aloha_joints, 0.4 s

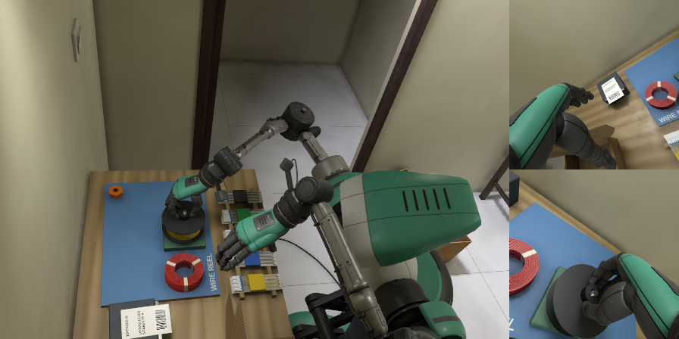R joints -17 104 51 120 77 -72 56, 547 -313 106, 1 2 -100, 98 -20 0, 28, tips 15 25 124, 22 68 125, 4 68 126, -12 63 122, -27 65 109. L joints 154 22 -83 94 -82 99 -107, 472 -13 318, 0 0 -100, -100 0 0, 96, tips 15 12 123, 21 -106 124, 4 -106 125, -13 -107 122, -28 -104 102. Torso joints 100. Base. Camera 741 538 1154, -29 -66 -69, -95 27 15
[2.685, 0.381, -1.450, 1.637, -1.438, 1.730, -1.867, 1.00, 0.015, 0.012, 0.123, 0.021, -0.106, 0.124, 0.004, -0.106, 0.125, -0.013, -0.107, 0.122, -0.028, -0.104, 0.102, -0.293, 1.811, 0.882, 2.095, 1.344, -1.265, 0.971, 0.29, 0.015, 0.025, 0.124, 0.022, 0.068, 0.125, 0.004, 0.068, 0.126, -0.012, 0.063, 0.122, -0.027, 0.065, 0.109, 0.100, 0.000, 0.000, 0.000]

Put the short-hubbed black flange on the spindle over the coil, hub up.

[2.685, 0.381, -1.450, 1.636, -1.438, 1.730, -1.867, 1.00, 0.015, 0.012, 0.123, 0.021, -0.106, 0.124, 0.004, -0.106, 0.125, -0.013, -0.107, 0.122, -0.028, -0.104, 0.102, -0.293, 1.811, 0.882, 2.095, 1.344, -1.265, 0.971, 0.12, 0.015, 0.031, 0.123, 0.021, 0.064, 0.124, 0.004, 0.064, 0.125, -0.012, 0.059, 0.122, -0.027, 0.062, 0.109, 0.100, 0.000, 0.000, 0.000]
